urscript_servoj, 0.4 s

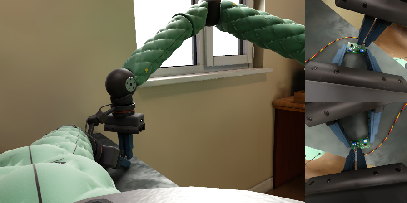R joints 124 24 -133 102 -62 59 161, 774 -77 31, 0 0 -100, 98 -20 0, 7. L joints 91 35 -101 94 142 -44 111, 794 -51 15, -16 -82 -56, -98 19 0, 49. Torso joints 476. Camera 546 520 293, 23 -96 -17, -97 -22 -6
servoj([2.1566, 0.4118, -2.3273, 1.7807, -1.0903, 1.0334, 2.8014]) # right
rq_move(238) # right
servoj([1.5962, 0.6081, -1.7688, 1.6458, 2.4793, -0.7735, 1.9395]) # left
rq_move(142) # left
set_torso([0.476])

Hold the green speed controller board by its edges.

servoj([2.1475, 0.4078, -2.3332, 1.7793, -1.0984, 1.0256, 2.8057]) # right
rq_move(255) # right
servoj([1.5954, 0.6076, -1.7684, 1.6440, 2.4802, -0.7760, 1.9384]) # left
rq_move(165) # left
